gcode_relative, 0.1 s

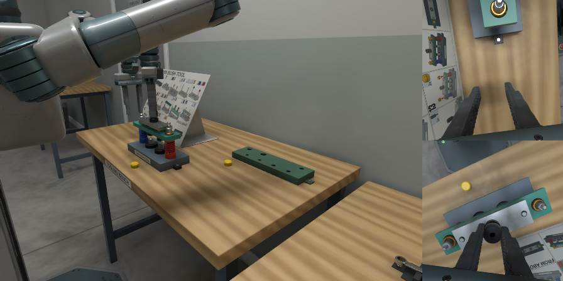R 428 -3 173, 0 0 -100, 48 88 0, 29. L 444 239 133, 0 0 -100, -100 -6 0, 45. Base. Camera 38 -903 399, 55 77 -33, 81 -59 0

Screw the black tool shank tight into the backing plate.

T1 G91 G1 X0.0 Y0.0 Z0.0 A0.0 B0.0 C0.0 S44.3
